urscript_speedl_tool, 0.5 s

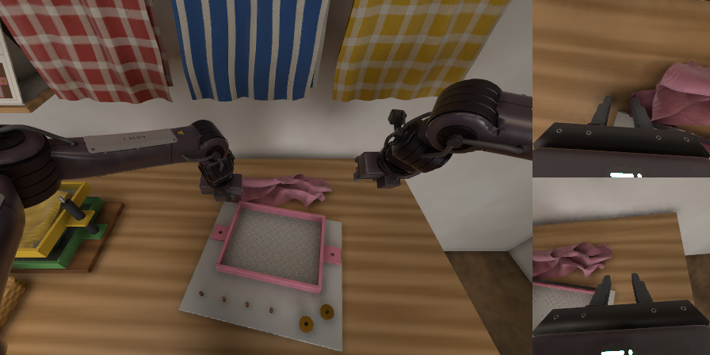R 248 422 394, 0 87 50, 100 0 0, 36. L -128 578 456, -5 95 31, 100 5 0, 35. Base. Head 0 47. Camera 595, 0 73 68, 100 0 0

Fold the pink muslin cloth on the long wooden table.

speedl(in_tool([0.000, 0.000, 0.000, 0.00, 0.00, 0.00]), a=5) # right
rq_move(171) # right
speedl(in_tool([0.006, -0.047, 0.005, 0.00, 0.00, 0.00]), a=5) # left
rq_move(174) # left
set_base([0.000, 0.000, 0.000])
set_head([0.00, 0.00])
